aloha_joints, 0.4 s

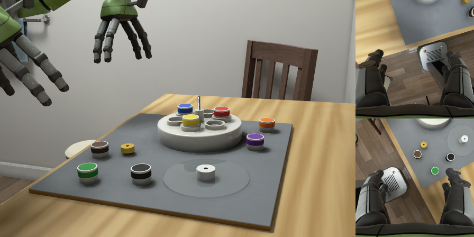R joints -11 -52 60 104 57 -113 78, 358 -59 168, 23 39 -89, 90 -44 4, 126, tips 18 -74 147, 18 74 147, -18 74 147, -18 -74 147. L joints 30 -37 56 99 120 159 160, 345 300 167, 11 -12 -99, -28 -96 9, 126, tips 18 74 147, 18 -74 147, -18 -74 147, -18 74 147. Torso joints 813. Base. Camera 826 -589 311, -34 89 -30, 94 35 -3
[0.518, -0.640, 0.981, 1.736, 2.103, 2.777, 2.785, 1.00, 0.018, 0.074, 0.147, 0.018, -0.074, 0.147, -0.018, -0.074, 0.147, -0.018, 0.074, 0.147, -0.194, -0.902, 1.040, 1.811, 0.995, -1.978, 1.360, 1.00, 0.018, -0.074, 0.147, 0.018, 0.074, 0.147, -0.018, 0.074, 0.147, -0.018, -0.074, 0.147, 0.813, 0.000, 0.000, 0.000]

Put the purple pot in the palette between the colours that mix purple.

[0.512, -0.643, 0.982, 1.740, 2.100, 2.779, 2.788, 1.00, 0.018, 0.074, 0.147, 0.018, -0.074, 0.147, -0.018, -0.074, 0.147, -0.018, 0.074, 0.147, -0.186, -0.903, 1.039, 1.812, 0.999, -1.980, 1.354, 1.00, 0.018, -0.074, 0.147, 0.018, 0.074, 0.147, -0.018, 0.074, 0.147, -0.018, -0.074, 0.147, 0.813, 0.018, 0.101, 0.011]
